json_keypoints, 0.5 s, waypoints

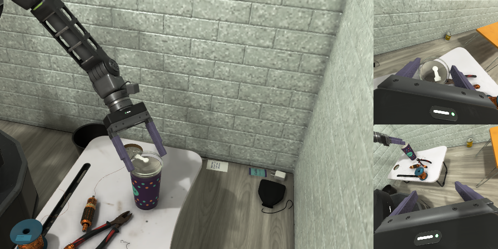R 441 -70 465, 16 76 -63, 93 -33 -16, 110. L 415 549 426, 76 8 -64, 11 -99 1, 89. Camera 1058 241 1073, -67 45 -60, 53 85 4
{"right": {"points": [421.7, -161.6, 540.7, 381.0, -48.4, 476.2, 501.6, -91.9, 454.7]}, "left": {"points": [324.1, 539.4, 503.2, 421.7, 495.1, 426.3, 409.1, 603.7, 425.5]}}

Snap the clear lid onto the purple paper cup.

{"right": {"points": [421.7, -161.5, 540.5, 381.1, -48.3, 476.0, 501.7, -91.8, 454.7]}, "left": {"points": [323.5, 538.5, 496.3, 420.6, 498.0, 419.4, 408.9, 599.0, 418.7]}}
